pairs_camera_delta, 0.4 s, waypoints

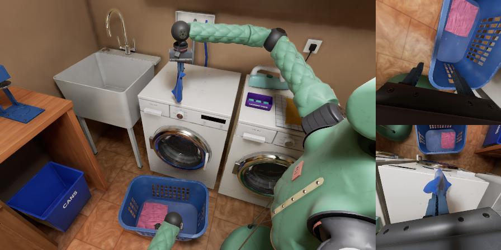R -39 -278 1026, -3 72 69, -100 3 -7, 3. L -68 580 1080, 0 59 81, 12 -80 59, 71. Camera 1549, 3 -74 -68

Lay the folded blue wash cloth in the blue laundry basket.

R: position x=-66 y=+124 z=-47 rotation rx=-0.1 ry=+2.7 rz=+2.7 grip=-3 | L: position x=+0 y=+0 z=+0 rotation rx=+0.1 ry=+0.0 rz=+0.0
